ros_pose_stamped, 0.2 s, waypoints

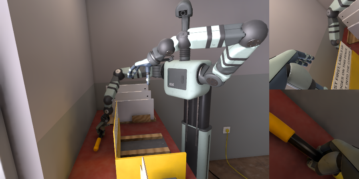R 490 -370 2, -15 18 -97, 67 -70 -24, 0, tips 13 38 102, 18 45 104, 4 41 102, -9 40 100. L 441 27 455, 10 -28 -96, -28 91 -29, 81, tips 13 10 103, 18 -89 104, 3 -90 105, -11 -90 102. Base. Camera 899 610 576, -57 -79 -22, -80 60 -4
right_pose: {position: {x: 0.4904, y: -0.3701, z: 0.0025}, orientation: {x: -0.922, y: -0.369, z: 0.039, w: 0.112}}
right_gripper: {position: 0.0000}
right_thumb: {thumb_x: 0.0125, thumb_y: 0.0384, thumb_z: 0.1021}
right_index: {index_x: 0.0182, index_y: 0.0454, index_z: 0.1043}
right_middle: {middle_x: 0.0037, middle_y: 0.0406, middle_z: 0.1020}
right_ring: {ring_x: -0.0095, ring_y: 0.0395, ring_z: 0.1004}
left_pose: {position: {x: 0.4412, y: 0.0273, z: 0.4555}, orientation: {x: -0.150, y: 0.978, z: -0.145, w: 0.028}}
left_gripper: {position: 0.0806}
left_thumb: {thumb_x: 0.0126, thumb_y: 0.0103, thumb_z: 0.1033}
left_index: {index_x: 0.0177, index_y: -0.0890, index_z: 0.1043}
left_middle: {middle_x: 0.0034, middle_y: -0.0895, middle_z: 0.1053}
left_ring: {ring_x: -0.0105, ring_y: -0.0901, ring_z: 0.1021}
base: {forward: 0.0000, left: 0.0000, turn_left: 0.000}

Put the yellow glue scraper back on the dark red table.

right_pose: {position: {x: 0.4905, y: -0.3700, z: 0.0030}, orientation: {x: -0.922, y: -0.369, z: 0.040, w: 0.112}}
right_thumb: {thumb_x: 0.0124, thumb_y: 0.0378, thumb_z: 0.1022}
right_index: {index_x: 0.0182, index_y: 0.0444, index_z: 0.1033}
right_middle: {middle_x: 0.0037, middle_y: 0.0426, middle_z: 0.1020}
right_ring: {ring_x: -0.0095, ring_y: 0.0410, ring_z: 0.1001}
left_pose: {position: {x: 0.4410, y: 0.0272, z: 0.4555}, orientation: {x: -0.150, y: 0.978, z: -0.145, w: 0.028}}
